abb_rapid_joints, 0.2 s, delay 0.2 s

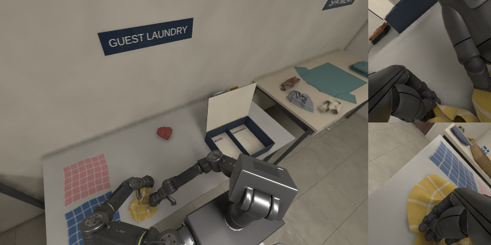R joints 55 0 -103 83 47 -37 9, 338 197 12, 4 2 -100, 7 100 2, 0, tips 11 52 98, 18 38 104, 4 34 102, -11 40 103, -24 42 92. L joints 66 51 -108 88 119 -29 -67, 452 183 13, -3 -3 -100, -22 98 -2, 0, tips 12 -43 102, 19 -44 106, 3 -41 105, -11 -38 102, -23 -40 92. Torso joints 801. Base. Camera 51 213 1116, 54 -33 -77, -47 -88 5
T_ROB_R: MoveAbsJ [55.0,0.1,-103.1,82.7,47.5,-37.2,9.3], vmax, fine, tool0;
T_ROB_R: g_MoveTo 0.0;
T_ROB_R: Set_thumb [11.1,52.2,98.3];
T_ROB_R: Set_index [17.9,38.1,103.9];
T_ROB_R: Set_middle [3.8,33.6,102.0];
T_ROB_R: Set_ring [-10.8,40.4,102.5];
T_ROB_R: Set_little [-23.7,41.6,92.2];
T_ROB_L: MoveAbsJ [66.1,50.6,-107.6,88.0,118.6,-29.4,-67.1], vmax, fine, tool0;
T_ROB_L: g_MoveTo 0.0;
T_ROB_L: Set_thumb [12.0,-43.5,101.9];
T_ROB_L: Set_index [19.3,-43.9,106.1];
T_ROB_L: Set_middle [2.7,-41.2,105.0];
T_ROB_L: Set_ring [-10.8,-38.4,101.8];
T_ROB_L: Set_little [-23.3,-39.9,92.0];
Set_torso [800.6];
Set_base [0.0,0.0,0.0];

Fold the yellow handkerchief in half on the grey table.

T_ROB_R: MoveAbsJ [55.8,1.3,-102.5,85.3,47.3,-38.6,10.1], vmax, fine, tool0;
T_ROB_R: g_MoveTo 32.1;
T_ROB_R: Set_thumb [13.1,14.4,104.0];
T_ROB_R: Set_index [18.7,62.0,105.3];
T_ROB_R: Set_middle [2.9,60.3,104.7];
T_ROB_R: Set_ring [-10.5,63.6,102.3];
T_ROB_R: Set_little [-23.7,65.6,92.2];
T_ROB_L: MoveAbsJ [66.1,50.6,-107.6,88.1,118.6,-29.3,-67.0], vmax, fine, tool0;
T_ROB_L: g_MoveTo 0.3;
T_ROB_L: Set_thumb [20.0,-78.3,74.0];
T_ROB_L: Set_index [14.0,-15.1,88.4];
T_ROB_L: Set_middle [5.0,-29.1,97.0];
T_ROB_L: Set_ring [-10.7,-38.2,101.7];
T_ROB_L: Set_little [-23.2,-39.9,92.0];
